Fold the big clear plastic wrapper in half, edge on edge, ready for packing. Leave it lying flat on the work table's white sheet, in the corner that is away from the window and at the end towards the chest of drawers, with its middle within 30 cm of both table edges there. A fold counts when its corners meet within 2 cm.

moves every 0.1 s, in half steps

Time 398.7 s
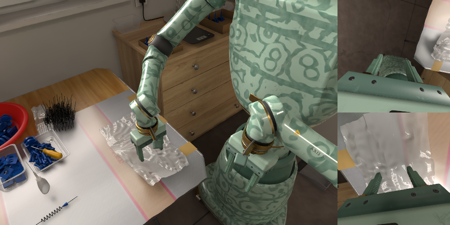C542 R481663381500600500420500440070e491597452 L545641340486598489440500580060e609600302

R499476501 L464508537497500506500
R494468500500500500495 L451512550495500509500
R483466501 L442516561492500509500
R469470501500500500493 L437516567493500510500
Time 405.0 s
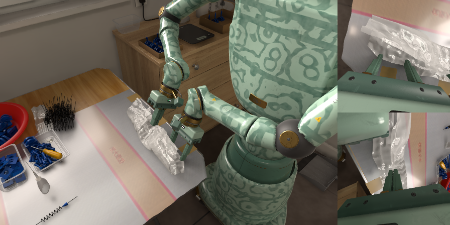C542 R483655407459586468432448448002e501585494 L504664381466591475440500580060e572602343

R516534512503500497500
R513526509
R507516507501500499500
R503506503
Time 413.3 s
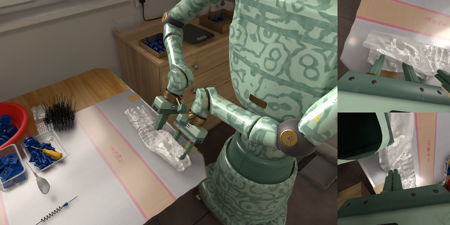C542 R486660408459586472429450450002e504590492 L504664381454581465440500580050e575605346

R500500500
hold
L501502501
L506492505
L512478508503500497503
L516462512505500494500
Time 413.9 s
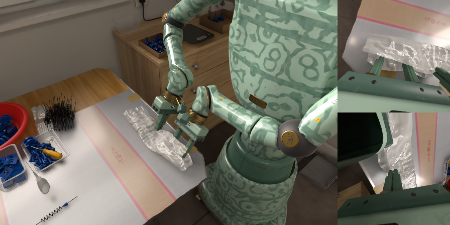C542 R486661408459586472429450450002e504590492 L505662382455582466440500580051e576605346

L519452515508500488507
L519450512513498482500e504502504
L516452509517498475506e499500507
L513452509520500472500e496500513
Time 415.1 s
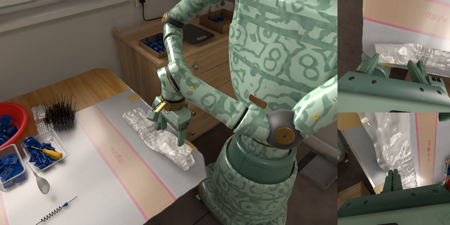C542 R486660408459586472429450450002e504590492 L499640377498600498440500580078e564596346

L469498477504500496500
L485498487
L496500496500500500503
hold
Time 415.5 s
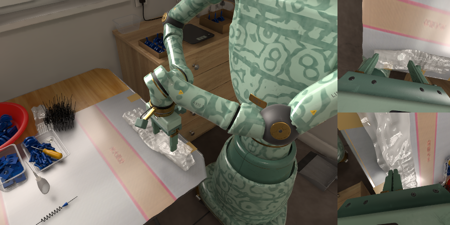C542 R486661408459586472429450450002e504590492 L495640374501600500440500580081e560592345

hold
hold
hold
L506510500500496500500
L510524501501492501500
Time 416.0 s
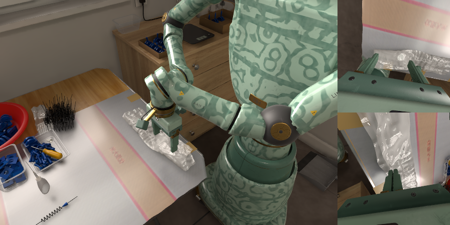C542 R486661408459586472429450450002e504590492 L496641374500600500438500579081e561593345

L510542501500488503500
L510560501499488501500
L508570500500492500500
L506572500
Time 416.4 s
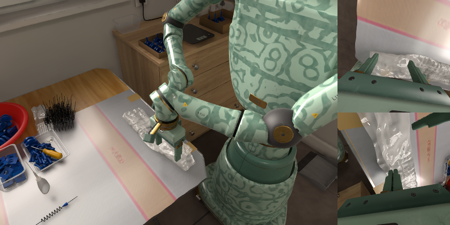C542 R486660408459586472429450450002e504590492 L498655374500600500433500574081e564596346

L501562501
L499548501
L500534500500500503497e497496500
L500520500e497496494
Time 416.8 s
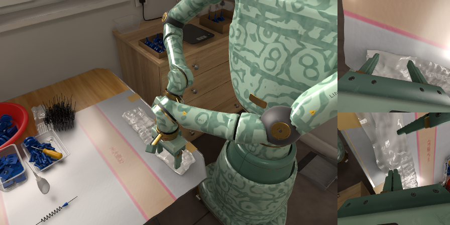C542 R486660408459586472429450450002e504590492 L498665375499600500433500574078e563596347

L501508499500498500500e496496496
Le499500499
L500500500
hold
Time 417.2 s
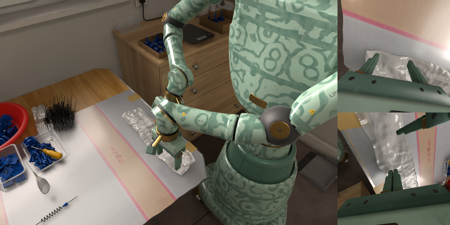C542 R486661408459586472429450450002e504590492 L498666374500600500432500573078e563595347

L500500500500502500503
L501500501500500500503
hold
L500500500500500500497
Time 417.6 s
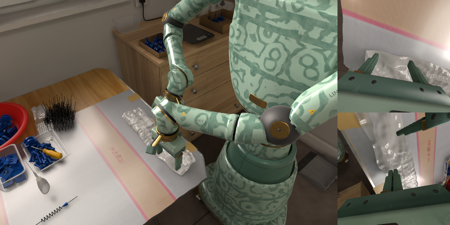C542 R486660408459586472429450450002e504590492 L498666375500600500432500573080e563595347

hold
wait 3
L503502500
L503504500500500500503
hold
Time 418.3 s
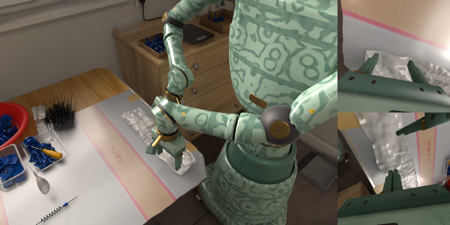C542 R486660408459586472429450450002e504590492 L498666375500600500432500574081e563595347

L500504500
L500504500501500501497
hold
L501504499501500501490
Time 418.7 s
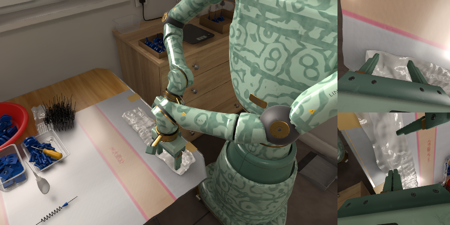C542 R486660408459586472429450450002e504590492 L498666375500600500432500574070e563595347

hold
L500504500500500500510
hold
hold
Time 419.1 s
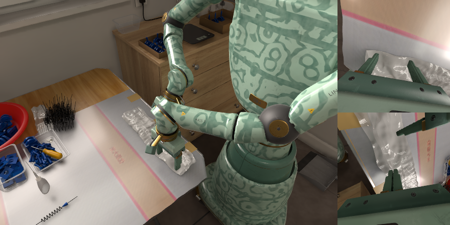C542 R486660408459586472429450450002e504590492 L497666375500600500432500574080e562595348

hold
hold
R500500500500500500522
hold
hold
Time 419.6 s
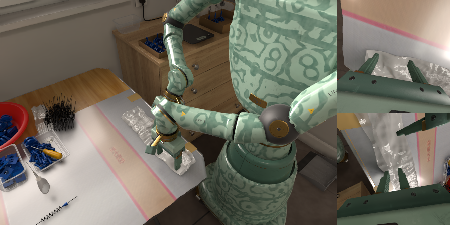C542 R486661408459586472429450450024e504590492 L497666375500600500432500574080e562595348

hold
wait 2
R504490501
R509482505
R513472509
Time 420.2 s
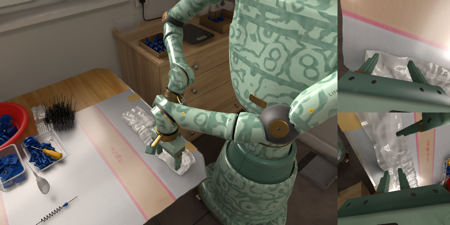C542 R487659408459586472429450450024e504589493 L497666375500600500432500574080e562595348

R515466511
R513470509
R509480505
R506490503
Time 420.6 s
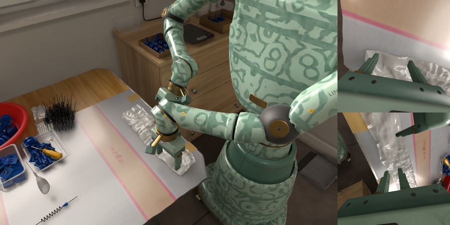C542 R489652410459586471429450450024e504586495 L497666375500600500432500574080e562595348

R501496501
hold
hold
R501500501494510495500
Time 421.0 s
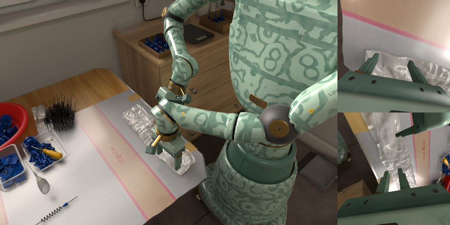C542 R489652410459586471429450451024e504586496 L497666375500600500432500574080e562595348

R503500500487520491503
R506498500479536484500
R506496500471550479500
R507498501466556475500
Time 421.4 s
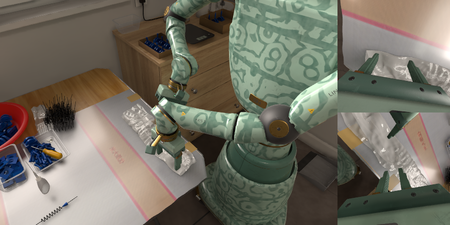C542 R491652410461586468412455485027e506586498 L497666375500600500432500574080e562595348

R507498501463560472500
R507496501463562472500
R507496501463560472503
R506498500465558473500
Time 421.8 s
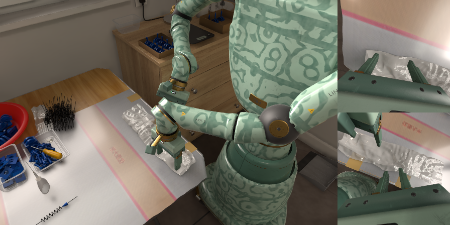C542 R492651411464584461410479538030e513586502 L497666375500600500432500574080e562595348

R504500498468556476500e535508513
R504510493474544481500
R504522487482530487500
R501530484490516493500
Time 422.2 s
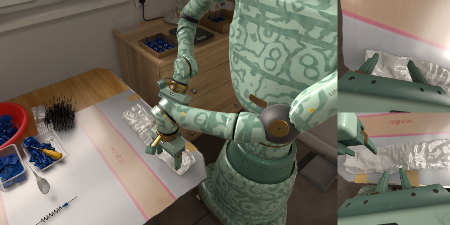C542 R493655409462582457424499565030e520590503 L498666375500600500432500574080e562595348

R498536482
R494534483
R491526486500500500500
R494516492
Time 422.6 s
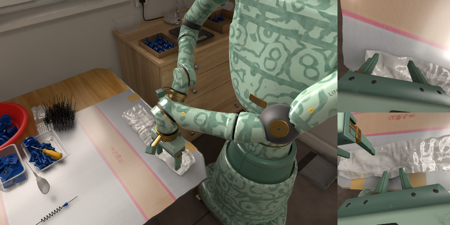C542 R491661406462582457425500566030e522595498 L497666375500600500432500574080e562595348

R497510494
hold
hold
hold
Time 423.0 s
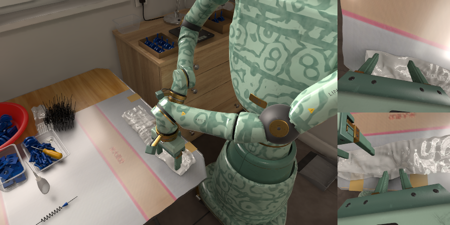C542 R491662405462582457425500566030e522596497 L498666375500600500432500574080e562595348

R499500499
R499502499
R498504496
R498504496
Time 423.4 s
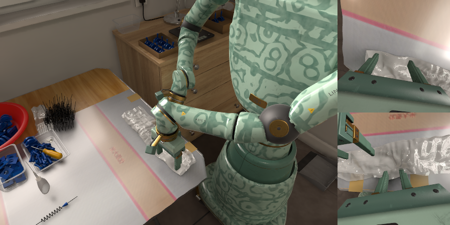C542 R490663405462582457424500566030e522596497 L498666375500600500432500574080e562595348

R497506497
hold
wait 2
L503504500
L504504501501498501500
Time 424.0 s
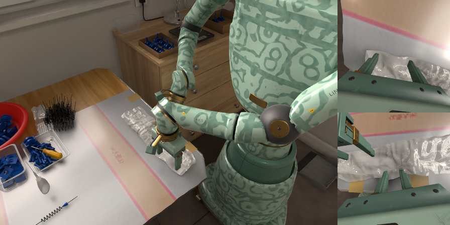C542 R490663404462582456424500565030e522596497 L498666375500600500432500574080e563595348

L506504503
L506504505501496501500
L506504505
L507504504500496500500
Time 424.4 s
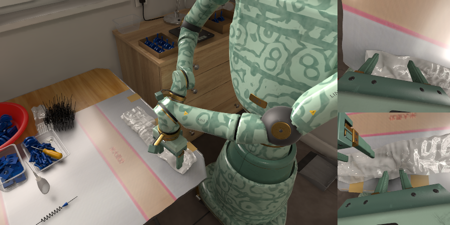C542 R490663404462582456424500565030e522596497 L499666376500600500431500572080e564596347

L506504503
L503504503501498501500
hold
hold
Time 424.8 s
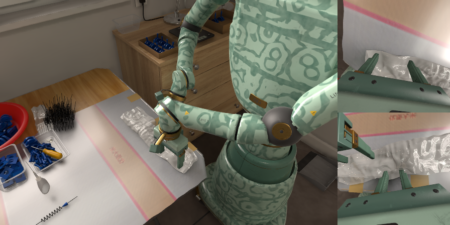C542 R490663404462582456424500565030e522596497 L500666376500600500430500571080e564596347

R505496507
R509482514501500499504
R511464518504502496500
R510454522510502492511 L501504499
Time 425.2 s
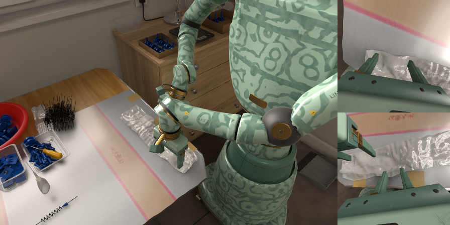C542 R492657408464584459425500566044e522594499 L500666376500600500430500571080e564596347

R500452521515504487500 L500504497
R489456517520506481511
R481460515524508479500 L497504497
R475464515526506478511 L496504496500502500500
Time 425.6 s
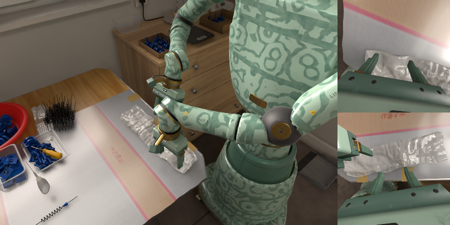C542 R490648412475593474428500569066e514591499 L499666376500600500430500571080e564596347

R462474512524506476500 L496504496
R445486510523508478510 L496504496501504501500
R431496507519508479500 L495504493
R422502505518508481510 L495504493501502501500
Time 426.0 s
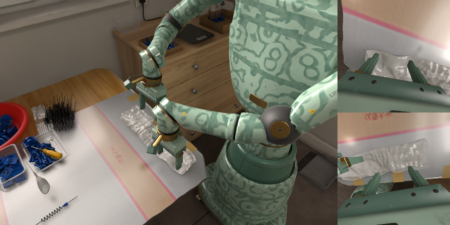C542 R477646414490599489432501573086e503590491 L498666375500600500431500573080e563595348

R420506505518508484500 L496504496501502501500
R427506503513508485503 L497504497499504501500
R443504503511506488500 L497504497
R463502502508502494500 L499504499501502501500
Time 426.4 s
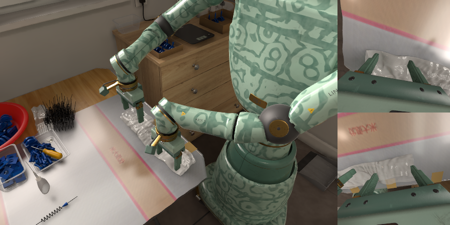C542 R463647414500600500436500576090e495590481 L497666374500600500433500574080e562595348

R483500501504500498500
hold
hold
R500500500
R499502499
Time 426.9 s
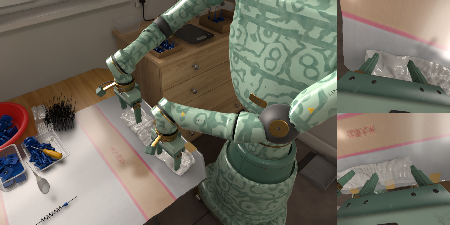C542 R461647414501600501435500576090e494590479 L497666374500600500433500574080e562595348

R497512497
R496526499500498500500
R494542497499496501500
R494552495499496501500
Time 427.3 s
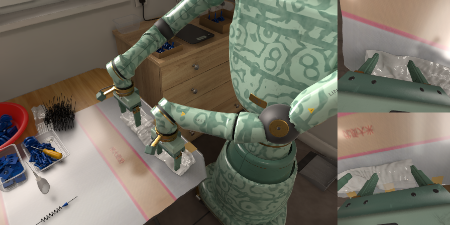C542 R460653414500600500434500575090e495592477 L497666374500600500433500574080e562595348

R496552496
R499548499
R500534500
R501520499
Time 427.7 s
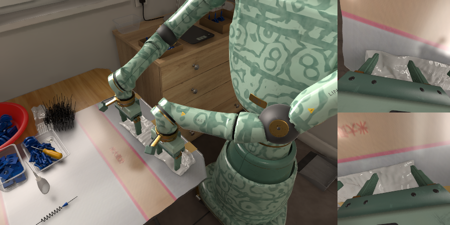C542 R460663413500600500434500575090e498596474 L497666374500600500433500574080e562595348

R500510500
hold
hold
hold
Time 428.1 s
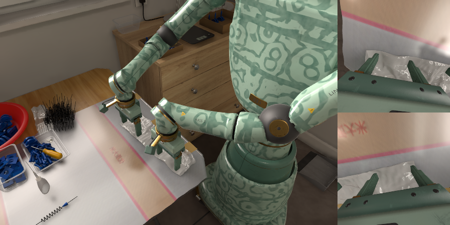C542 R460664413500600500434500575090e498596474 L497666374500600500433500574080e562595348

L501490499
L501474499501502501496
L504458498501514501500
L510452495500532500494
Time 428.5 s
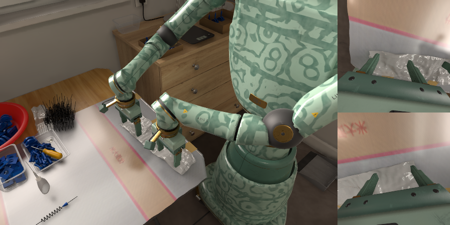C542 R460664413500600500434500575090e498596474 L498659374499600501439499579070e564596345

L515462492499554499500
L519476491499572499493
L524486489500584500500e508502461
L525492488500588500492
